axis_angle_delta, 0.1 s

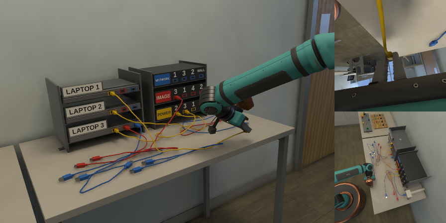R 527 101 57, 7 -76 -65, 100 10 0, 12. Camera -329 789 471, 88 -37 -30, -40 -92 -5

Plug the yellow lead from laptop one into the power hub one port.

position: 1.1 0.1 2.0; rotation: -0.01 0.01 1.00 6.1; gripper: 0.0
